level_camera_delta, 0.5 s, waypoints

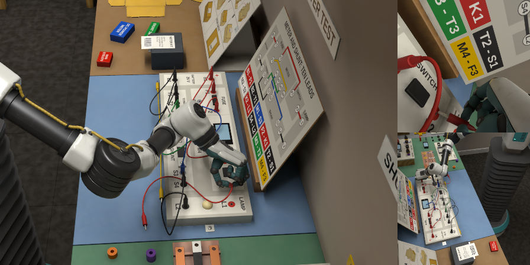R 122 1071 904, 6 86 -51, 100 -4 4, 1, tips 18 35 107, 19 55 109, 7 46 62, -10 43 56, -22 42 50. Base. Camera 1131, 2 69 72, 100 -3 0

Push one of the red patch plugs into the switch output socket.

R500504497499500500499t502510495i502491495m500500500r500500500l500500500 B500500500
